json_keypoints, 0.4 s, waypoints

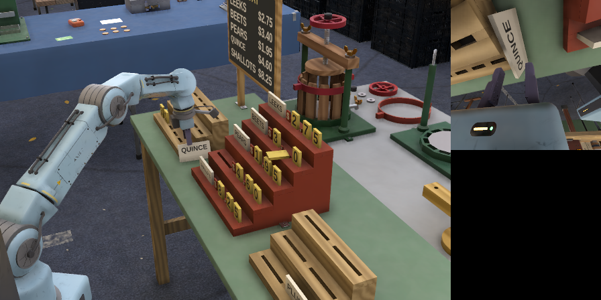R 710 -248 78, 3 -8 -100, -90 -43 0, 37. Base. Camera -798 -641 893, 86 16 -48, 17 -99 -3
{"arm": {"points": [706.5, -238.1, 197.1, 736.4, -235.4, 77.4, 684.4, -259.9, 77.7]}, "base": [0.0, 0.0, 0.000]}

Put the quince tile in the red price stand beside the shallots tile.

{"arm": {"points": [707.8, -237.3, 175.2, 737.8, -234.6, 55.5, 685.9, -259.0, 55.7]}}
